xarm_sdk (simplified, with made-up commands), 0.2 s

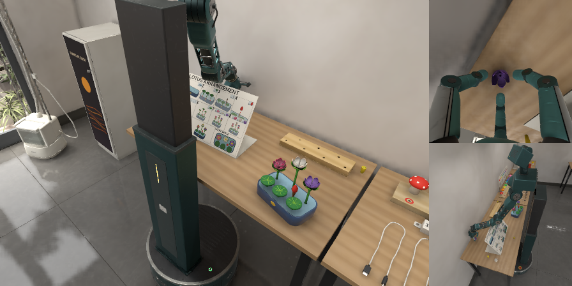R 543 164 40, 0 1 -100, -100 -6 0, 53, tips 0 -35 152, 30 17 152, -31 18 152. Base. Camera -657 -674 845, 62 50 -61, 63 -77 1
arm.set_servo_cartesian([542.6, 164.2, 39.6, 179.8, 0.3, -86.5])
arm.set_gripper_position(306)
arm.move_thumb(0.0, -35.0, 152.1)
arm.move_index(29.7, 17.2, 152.2)
arm.move_middle(-30.7, 17.7, 152.4)
base.move(0.0, 0.0, 0.0)

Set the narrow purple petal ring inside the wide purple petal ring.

arm.set_servo_cartesian([542.4, 164.2, 27.4, 179.9, 0.3, -86.5])
arm.set_gripper_position(291)
arm.move_thumb(0.0, -34.1, 152.4)
arm.move_index(28.9, 17.3, 152.5)
arm.move_middle(-30.0, 16.9, 152.5)
